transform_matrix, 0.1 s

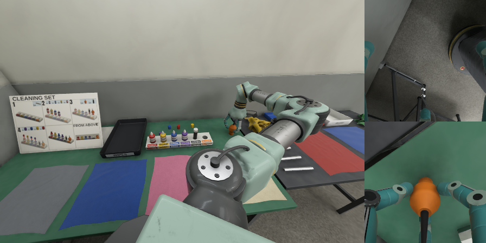R -27 -743 51, 0 0 -100, 55 83 0, 39, tips 0 -27 146, 23 13 147, -25 14 146. L 524 330 238, 0 0 -100, 0 -100 0, 142, tips 0 82 147, 71 -41 147, -71 -41 147. Base. Head -69 35. Camera 54 -83 518, 29 -76 -58, -93 -36 0
right matrix: -0.833 0.553 0.001 -0.027 0.553 0.833 -0.003 -0.743 -0.002 -0.002 -1.000 0.051; gripper: 0.039; thumb: 0.000 -0.027 0.146; index: 0.023 0.013 0.147; middle: -0.025 0.014 0.146
left matrix: 1.000 0.000 -0.001 0.524 0.000 -1.000 0.000 0.330 -0.001 0.000 -1.000 0.238; gripper: 0.142; thumb: 0.000 0.082 0.147; index: 0.071 -0.041 0.147; middle: -0.071 -0.041 0.147
base: 0.000 0.000 0.000
head: -1.202 0.620

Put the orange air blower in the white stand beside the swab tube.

right matrix: -0.833 0.553 0.001 -0.027 0.553 0.833 -0.003 -0.743 -0.003 -0.002 -1.000 0.051; gripper: 0.023; thumb: 0.000 -0.026 0.146; index: 0.021 0.012 0.146; middle: -0.024 0.014 0.146
left matrix: 1.000 0.000 -0.001 0.523 0.000 -1.000 -0.001 0.330 -0.001 0.001 -1.000 0.239
head: -1.201 0.620
